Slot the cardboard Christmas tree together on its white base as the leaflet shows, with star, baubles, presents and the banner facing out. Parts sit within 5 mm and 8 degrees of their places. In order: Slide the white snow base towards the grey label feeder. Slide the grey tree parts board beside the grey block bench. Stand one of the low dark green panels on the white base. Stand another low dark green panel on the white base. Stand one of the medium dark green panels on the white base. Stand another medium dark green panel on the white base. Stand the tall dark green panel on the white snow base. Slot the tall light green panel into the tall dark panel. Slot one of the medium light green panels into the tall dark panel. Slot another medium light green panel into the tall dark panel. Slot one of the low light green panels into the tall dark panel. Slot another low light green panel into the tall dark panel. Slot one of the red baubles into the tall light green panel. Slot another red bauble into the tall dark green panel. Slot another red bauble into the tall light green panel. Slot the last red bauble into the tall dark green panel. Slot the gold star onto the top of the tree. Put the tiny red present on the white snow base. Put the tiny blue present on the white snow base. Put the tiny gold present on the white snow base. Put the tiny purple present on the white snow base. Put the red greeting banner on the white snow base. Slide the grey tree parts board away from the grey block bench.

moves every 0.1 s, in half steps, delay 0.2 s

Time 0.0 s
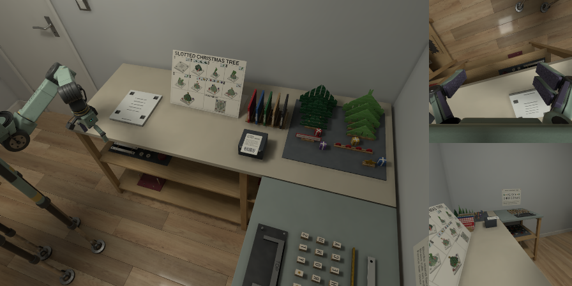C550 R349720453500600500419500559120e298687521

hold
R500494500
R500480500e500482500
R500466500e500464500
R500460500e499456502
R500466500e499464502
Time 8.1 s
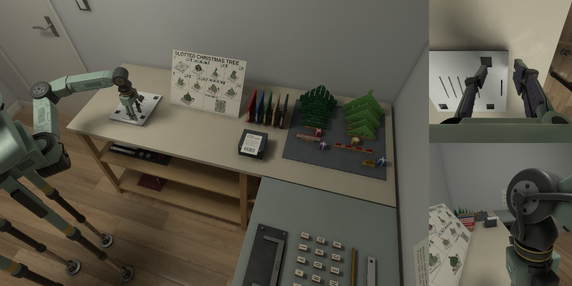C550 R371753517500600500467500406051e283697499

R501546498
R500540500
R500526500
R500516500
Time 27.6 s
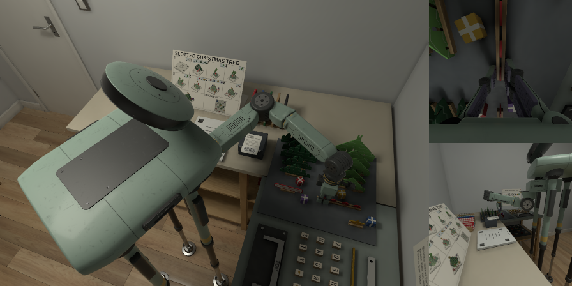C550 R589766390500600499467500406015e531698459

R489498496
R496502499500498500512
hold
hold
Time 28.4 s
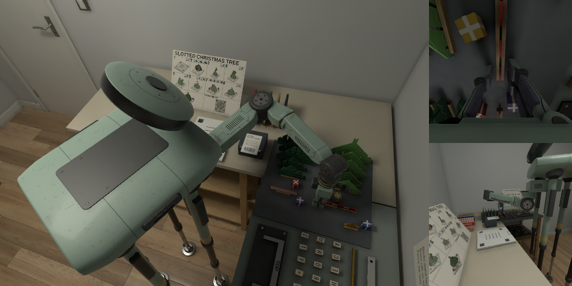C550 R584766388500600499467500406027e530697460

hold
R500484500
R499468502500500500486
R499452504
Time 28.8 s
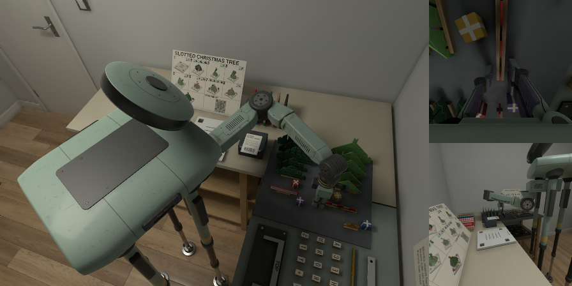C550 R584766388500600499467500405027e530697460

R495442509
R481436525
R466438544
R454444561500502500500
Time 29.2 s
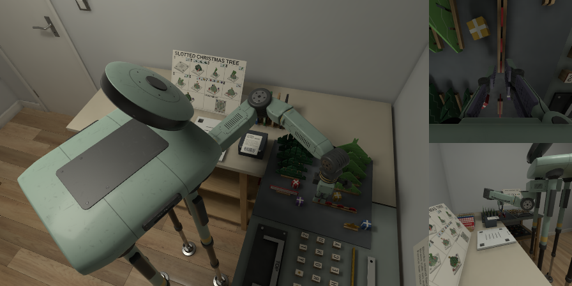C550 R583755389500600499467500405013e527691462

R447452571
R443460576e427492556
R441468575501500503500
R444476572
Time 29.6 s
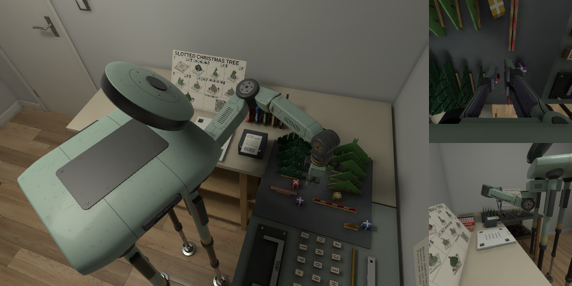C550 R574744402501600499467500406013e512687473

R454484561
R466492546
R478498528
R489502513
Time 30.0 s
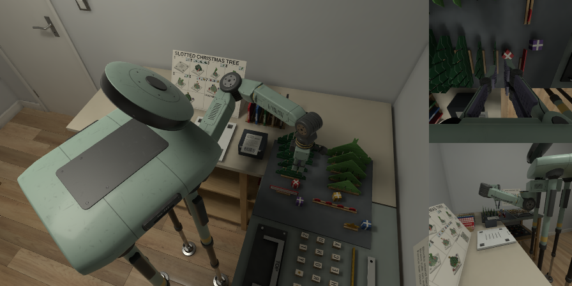C550 R563739416501600500467500406013e498687481

hold
hold
hold
R502508501
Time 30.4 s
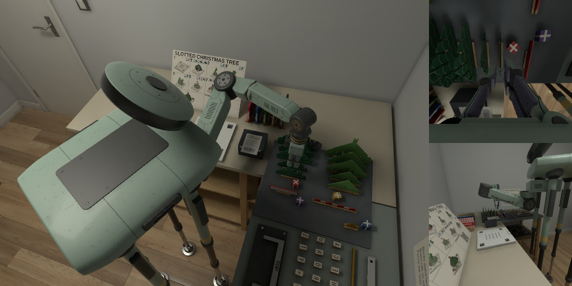C550 R561739419500600500467500406013e496687482

R502518501
R500532500500502500500
R500542500
R500542500
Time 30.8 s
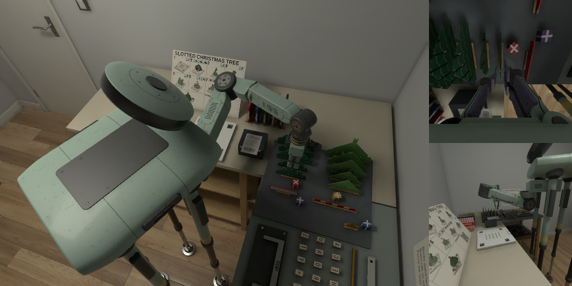C550 R561741419500600500467500406013e497688482

R500538500
R498526499
R500516500
R500506500
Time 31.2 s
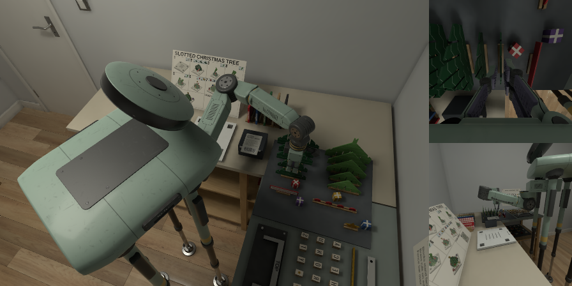C550 R561750419500600500466500406013e498692483

hold
R500500500500500500486
hold
hold
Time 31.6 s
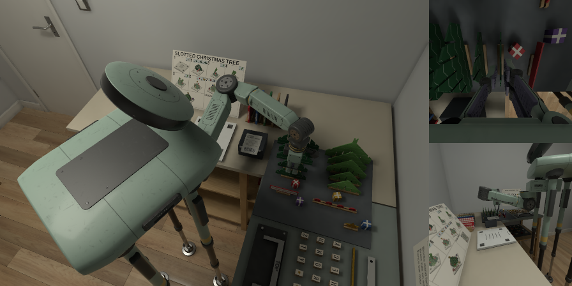C550 R561751419500600500466500406013e498692483

hold
hold
hold
hold
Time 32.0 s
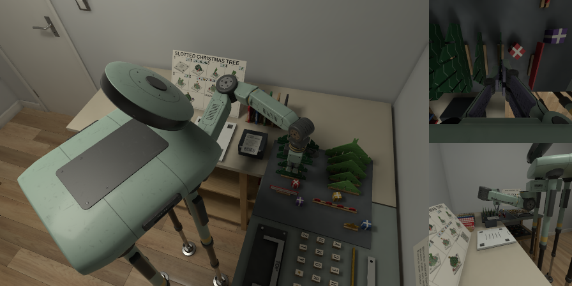C550 R561751419500600500466500406002e498692483

hold
R500484500
R498464499
R494438504
R485424514
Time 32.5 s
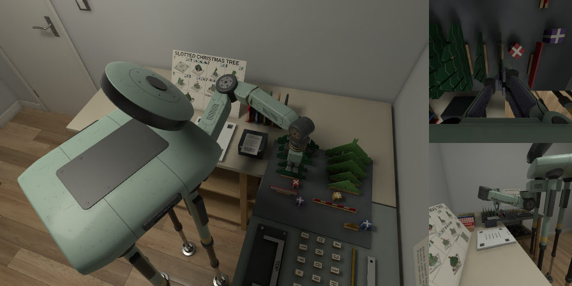C550 R561749419500600500466500406002e497692483

R466420531500498500500
R448428548
R432444559e416498525
R424460563
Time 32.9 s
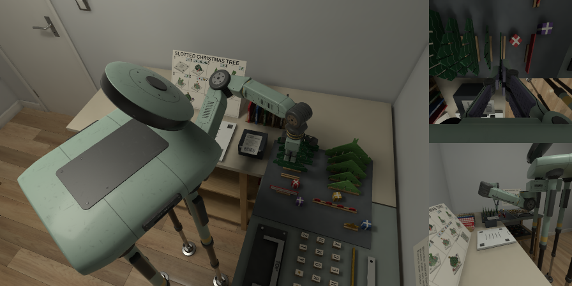C550 R556733423501600500466500406002e492685483

R418472568
R411480570e382504511
R408490566e373500502
R408496562e375506494
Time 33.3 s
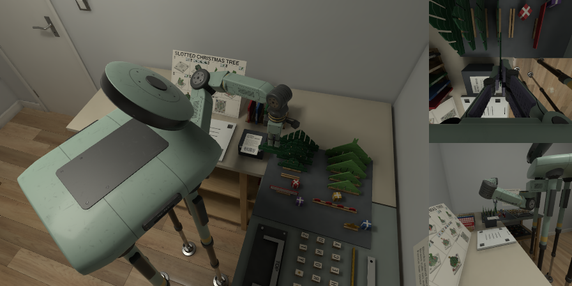C550 R539725437501600500467500406002e472686489

R406502559e369502482
R404506561e360496466
R403510556e362496452
R402514554e368500441
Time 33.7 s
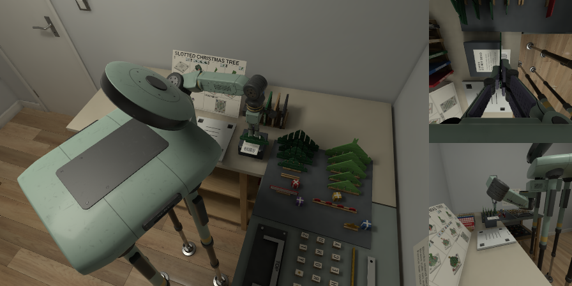C550 R517725452501600500467500406002e436687485

R401518551e370502429
R400522547499498502500e381506422
R401526545e388506412
R402530541e406520416
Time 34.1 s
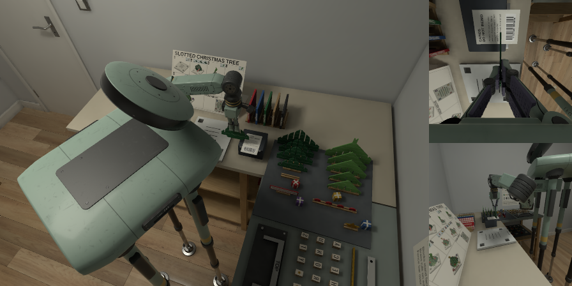C550 R496728463501600500467500406002e408688471

R403538539e411520407
R406544536e423512403
R416548529e439508410
R434550520e456522435
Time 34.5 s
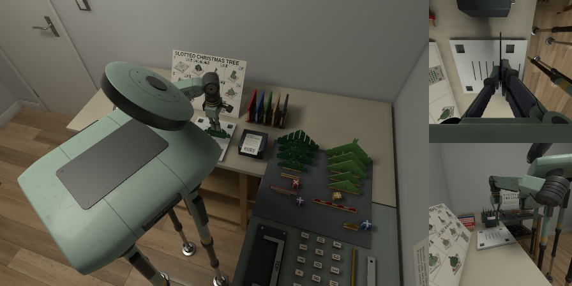C550 R476736471500600499467499405002e389692451

R460546514
R480536508
R493520502
hold
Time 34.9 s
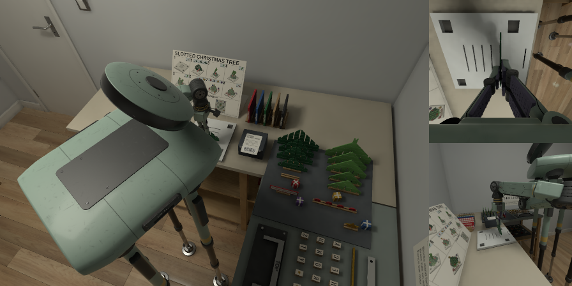C550 R466745474500600499467499405002e383697442

hold
hold
R502500501
R501502503497500501500
R501506503495500503500
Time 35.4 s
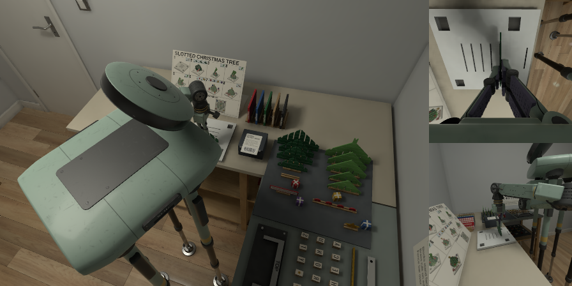C550 R466746474500600500467500405002e382698442

R503508503494498504500
R503508503494498504500
R501506503
R500506500
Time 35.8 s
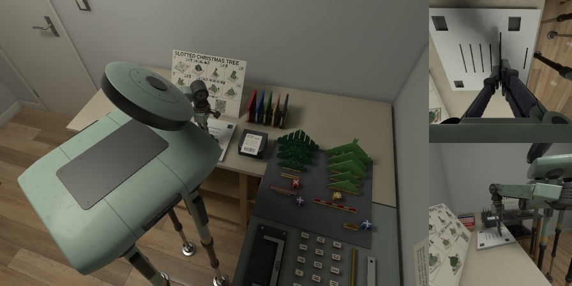C550 R466747474498600497468496405002e384697444

R500506500
hold
R501502503
R503502505
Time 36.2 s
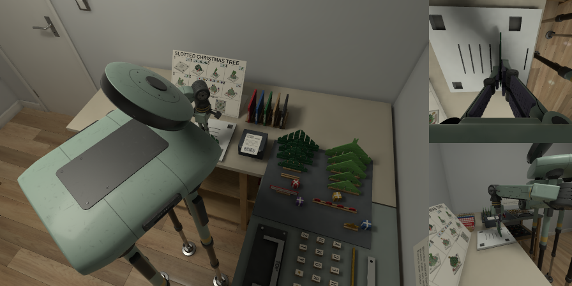C550 R466749475497600495468495405002e384697445

R502502507
R502504507
R501504503503500499500
R499504497505500497500
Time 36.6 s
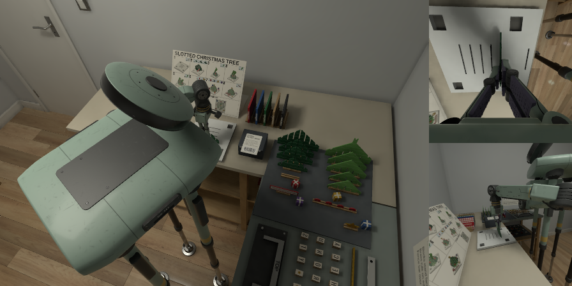C550 R467749475497600495468494405002e385697446

R496506492508500496500
R496506492508500496500
R497506495
R499508497501500498500
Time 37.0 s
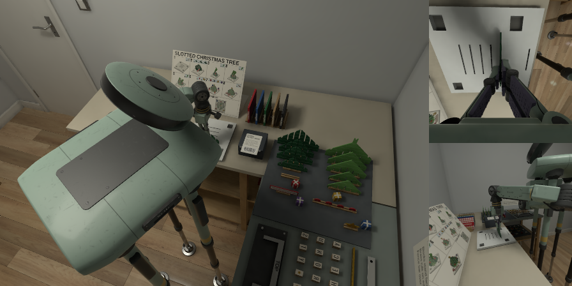C550 R466750475499600498468497405002e383698444

R499508497
R498504499500500500510
R500502500500500500503
R500500500
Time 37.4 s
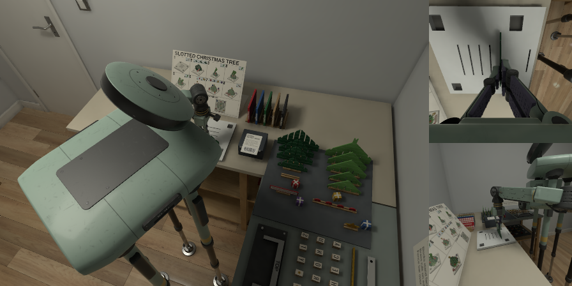C550 R466751474500600500468500405002e382700442

hold
hold
hold
R500484500
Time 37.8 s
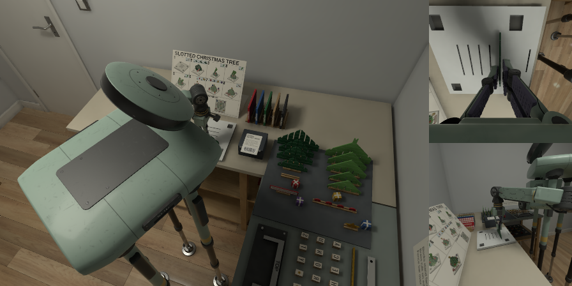C550 R466751474500600500468500405008e382700442

R500468500
R503452499
R508444496500500500506
R525448487
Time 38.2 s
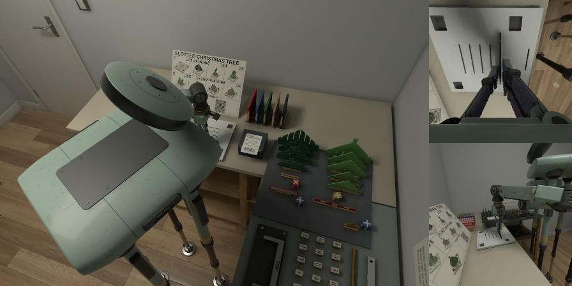C550 R466748474500600500468500405008e382699442

R545454479
R570466468499502502500
R587474461e559438558
R594484458e570444563
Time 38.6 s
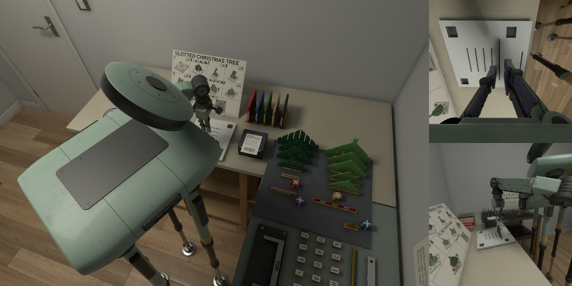C550 R473736471500600500468500405014e389688448

R595488456e577472578
R597494455e588498595
R597498455e602502593
R597502456e610508587
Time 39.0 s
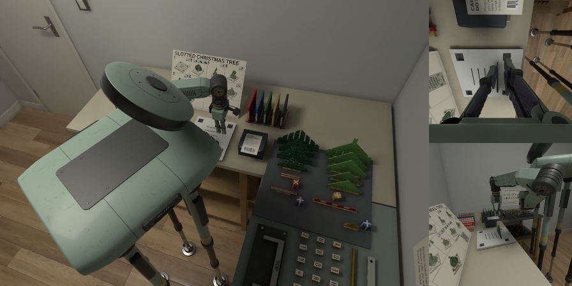C550 R490733463499600500467500406014e401680459

R597502456e615500572
R597504456e621504561
R597504455e631514556
R597506456e628518545
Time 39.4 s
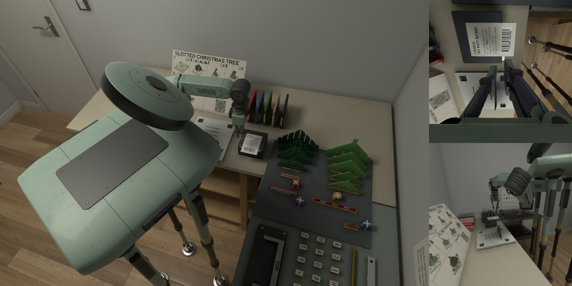C550 R511733454499600500467500406014e424680478

R599508455501502498500e626500525
R599510455e625504517
R597510455e625516510
R597512456e616512499
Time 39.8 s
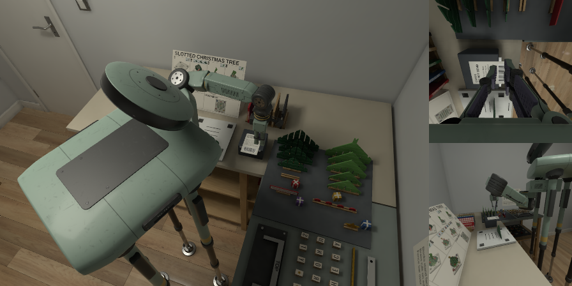C550 R531734444499600500467499406014e452681486

R596514458
R587512461
R577512467
R554512478
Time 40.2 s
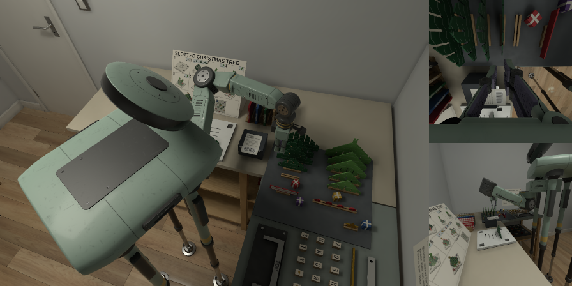C550 R552736435499600500467500406014e478682486

R534510486
R516506495
hold
hold
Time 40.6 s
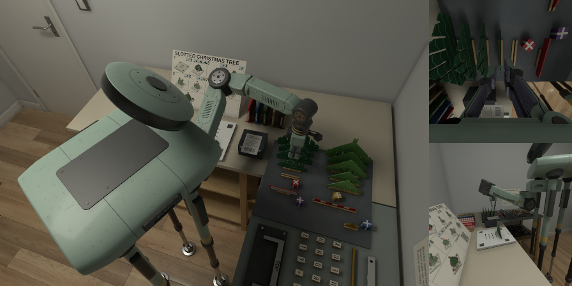C550 R564738429499600500466500406014e491682482

hold
hold
R500508500
R500518500
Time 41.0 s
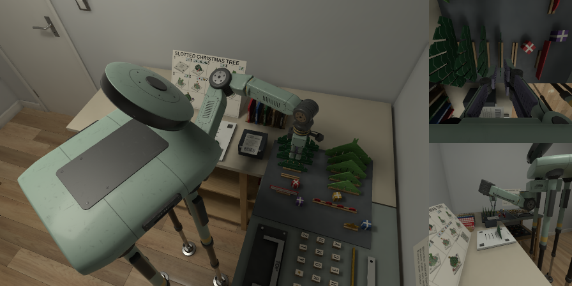C550 R565739429500600500466500406014e492682482

R500532500
R500542500
R500542500
R500538500
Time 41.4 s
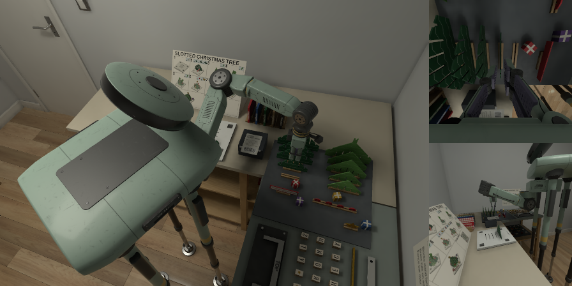C550 R565742429500600500467500406014e492684482

R498526499
R500516500
hold
R500502500
